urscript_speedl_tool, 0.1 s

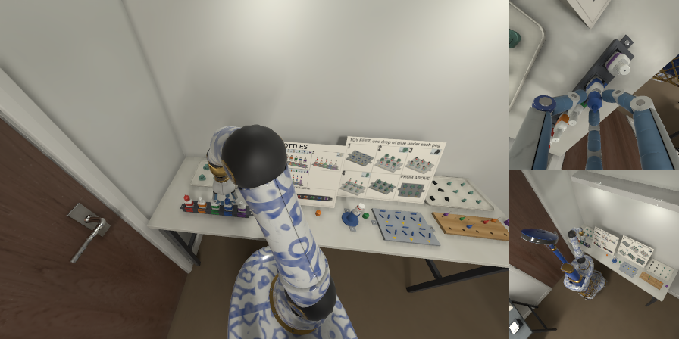R -120 627 409, 0 100 -2, 5 -2 -100, 27, tips 0 -21 146, 18 11 146, -19 11 146. Base. Camera 1507, 0 73 69, 100 0 0

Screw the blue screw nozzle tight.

speedl(in_tool([-0.006, 0.002, -0.003, -0.01, 0.06, -0.37]), a=5)
rq_move(217)
set_thumb([0.000, 0.033, 0.000])
set_index([-0.024, -0.014, 0.001])
set_middle([0.020, -0.010, 0.000])
set_base([0.000, 0.000, 0.00])
